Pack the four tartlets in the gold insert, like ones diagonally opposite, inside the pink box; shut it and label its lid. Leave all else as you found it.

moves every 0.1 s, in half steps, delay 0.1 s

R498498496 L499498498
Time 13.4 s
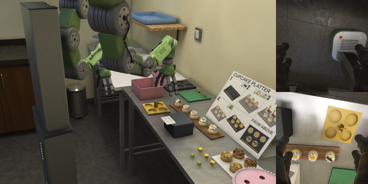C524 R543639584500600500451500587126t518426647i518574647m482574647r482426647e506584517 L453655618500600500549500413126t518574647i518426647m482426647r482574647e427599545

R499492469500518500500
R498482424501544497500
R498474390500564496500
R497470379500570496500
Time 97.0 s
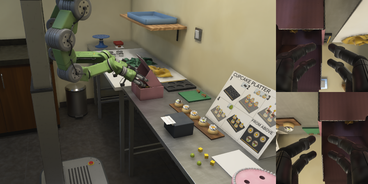C524 R508645629576559527466500594019t518483647i518518646m482519646r482481646e419602548 L493646670574562527467499594024t518519646i518480647m482480647r482520647e370607659

R444450484487502536500i500496500m500496500r500504500 L459456526483498545500
R457436491489500535500t500505498i500493498m500493498r500507498 L482440555485500544500
R470428500491498534500t500501500i500499500m500499500r500501500 L511430573484500542500
R480424506494498535500m500500501r500500501 L534434577485500540500e657504514
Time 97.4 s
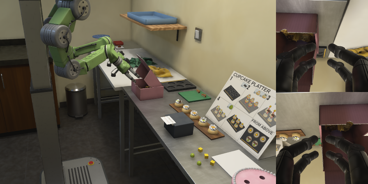C524 R498636627562575523466499594009t518487646i518513646m482513645r482487646e420597549 L487638677555581520466500594024t518519646i518480647m482480647r482520647e383607655

R492428511504498534500t500498501e514488531 L553440571490500532500e660492533
R497432515514498535500 L568450561493500526500
R501434520519498535500 L581458546495500521500
R501436520518498534500 L586464527494500519500
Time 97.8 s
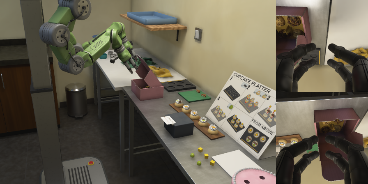C524 R496620630539587530466484593012t518486647i518514646m482515647r482486647e424593558 L501627691535593512466500594024t518519646i518480647m482480647r482520647e413604662

R501458511513498520500 L579468499493500522500
L566472472491500525500
L554478444489500531500
L544482425487500536500
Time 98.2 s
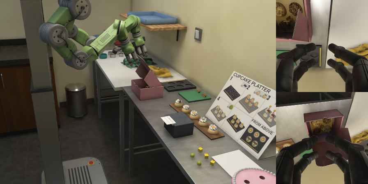C524 R496615632531588535467476591013t518486647i518514646m482515647r482486647e426591561 L514622689520598507466500594024t518519646i518480647m482480647r482520647e436592666

R497498499 L536484409486500537500
L532486397486500537500
L529490392486500537500
L526490396487500536500
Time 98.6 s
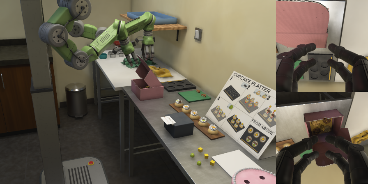C524 R496615632531588535467476591013t518486647i518514646m482515647r482486647e426591561 L522619667491600497466500594024t518519646i518480647m482480647r482520647e453574662

L514494432492500523500
hold
hold
Le499464503
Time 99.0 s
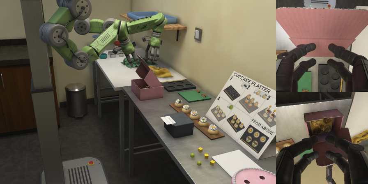C524 R497615632531588535467475591013t518486647i518514646m482515647r482486647e426591561 L524618657480598494467499594024t518519646i518480647m482480647r482520647e459567659

Le500462500
hold
hold
hold
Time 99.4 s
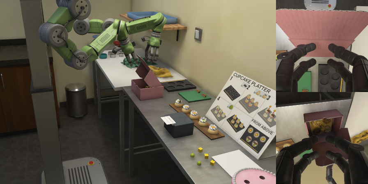C524 R496615632531588535467476591013t518486647i518514646m482515647r482486647e426591561 L523618658481598493466500594024t518519646i518480647m482480647r482520647e459567659

Le501462502
Le501462502
Le501462502
hold
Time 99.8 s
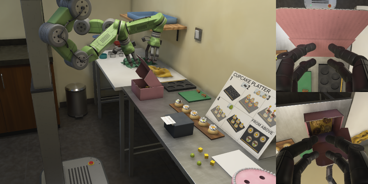C524 R496615632531588535467475591013t518486647i518514646m482515647r482486647e426591561 L524618658481598493466500594024t518519646i518480647m482480647r482520647e459567659

Lt500505501i500496501m500495501r500505501
Lt500526504i500475504m500475504r500525504
Lt500554498i500446498m500445498r500555498
Lt500565485i500430484m500435487r500566487
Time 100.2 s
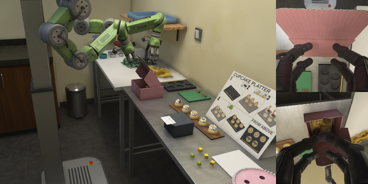C524 R496615632531588535467475591013t518486647i518514646m482515647r482486647e426591561 L524618658481598493466500594077t518548650i518455651m482454651r482545651e459567659

Lt500551479i500443477m500443477r500557477
Lt500528482m500467481r500533481
Lt500512491
hold
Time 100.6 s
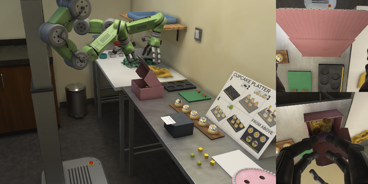C524 R496615632531588535467475591013t518486647i518514646m482515647r482486647e426591561 L524618658481598493466500594126t518594634i518401631m482399630r482601630e459567659

Li500497498
Lt500501498
hold
L493512499499500503500
Re501502502 L484538495497500508500e501502502
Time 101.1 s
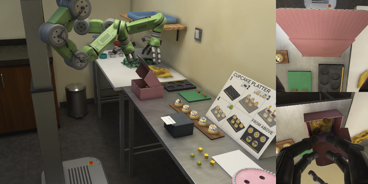C524 R496615632531588535467475591013t518486647i518514646m482515647r482486647e426591561 L524618658481598493466500594126t518601627i518398629m482399630r482602629e459567659

L477558494495500512500e501506502
L476564492496500514500e503510501
L476562492496500514500
L477558492495500512500
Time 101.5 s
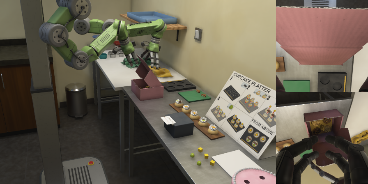C524 R496615632531588535467476591013t518486647i518514646m482515647r482486647e426591561 L519630656472596491466499594126t518601627i518398629m482399630r482602629e460569659

L478552493495500512500
L478546493494498514500
R498506505 L479540495496498514500
R500516513 L483536498497500508500
